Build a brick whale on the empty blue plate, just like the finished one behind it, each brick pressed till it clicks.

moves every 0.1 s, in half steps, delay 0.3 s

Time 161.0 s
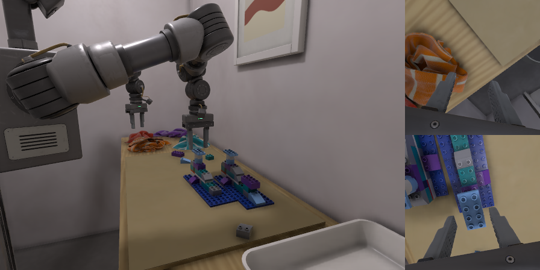C512 R494559452500600500409500460050e503470394 L410556543500600500444500417050e352465547

R471530594501424498500e445514592
R472532590501418498500e441516588
R470534591502414501500e434520588
R471534592502416501500
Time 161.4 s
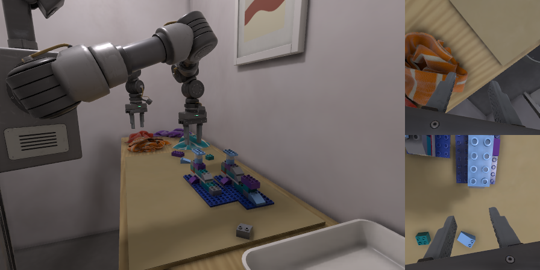C512 R488560471500600499426499433050e494469410 L410556544500600500444500417050e352465547

R472542590503424499500
R475550583501440498500e438568574
R480558565501462498500e449580561
R486566546500480500500e459584548
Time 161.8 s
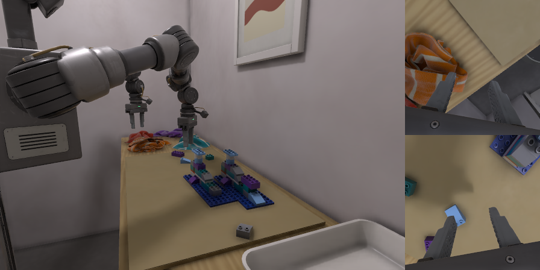C512 R482567489500600499476499403050e480473428 L410556544500600500444500417050e352465547

R492556525e479560526
R497540507e494538510
R502520501e504518501
hold
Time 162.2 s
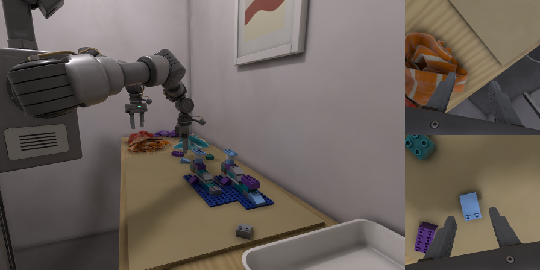C512 R478579502500600499501499400050e468487441 L410556544500600500444500417050e352465547

R500500500
hold
hold
hold
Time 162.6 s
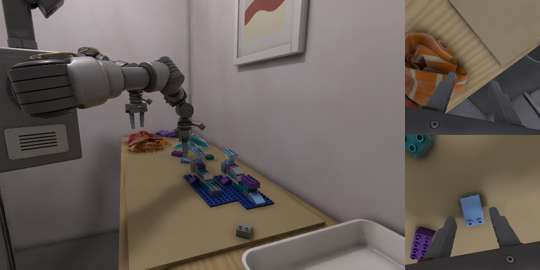C512 R478583502500600500501500400050e467493443 L410555543500600500444500417050e352465547

R501514498
R501528498502500501500
R501534498
R501526498
R500514500
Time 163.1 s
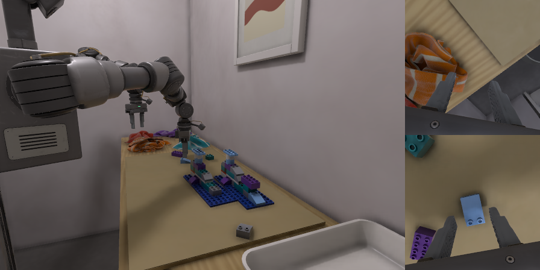C512 R477584502500600500501500400050e467494443 L410556543500600500444500417050e352465547

hold
hold
R500500500500500500460
R501500498500500500460
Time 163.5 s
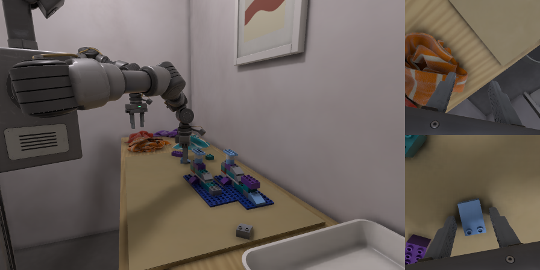C512 R478589502500600500501500400050e468497443 L410556544500600500444500417050e352465547

R501500498500500500460
hold
hold
hold
